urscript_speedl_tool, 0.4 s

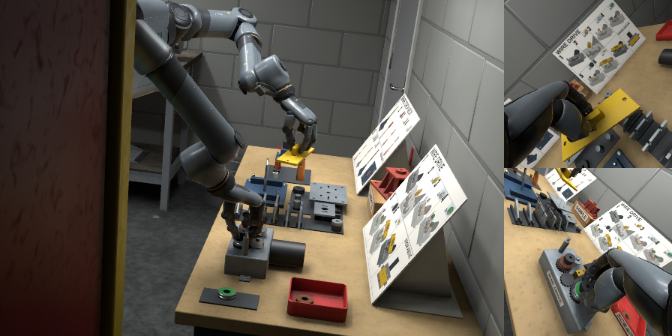R 39 598 1400, 10 99 5, 89 -12 45, 17, tips 16 28 123, 25 63 124, 6 61 124, -13 40 62. L 174 489 1763, 0 100 -1, -93 0 38, 7, tips 17 -34 123, 24 -57 125, 6 -57 124, -14 -43 56. Base. Camera 1534, 3 30 95, 100 -10 0

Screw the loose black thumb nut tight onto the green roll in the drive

speedl(in_tool([0.000, -0.005, 0.000, 0.01, -0.15, 1.39]), a=5) # right
rq_move(252) # right
set_thumb([0.002, 0.013, -0.007]) # right
set_index([0.000, -0.008, -0.002]) # right
set_middle([0.000, -0.006, -0.004]) # right
set_ring([0.000, 0.001, -0.008]) # right
speedl(in_tool([0.000, 0.000, 0.000, 0.00, 0.00, 0.00]), a=5) # left
rq_move(255) # left
set_thumb([0.000, 0.000, 0.000]) # left
set_index([0.000, 0.000, 0.000]) # left
set_middle([0.000, 0.000, 0.000]) # left
set_ring([0.000, 0.000, 0.000]) # left
set_base([0.000, 0.000, 0.002])
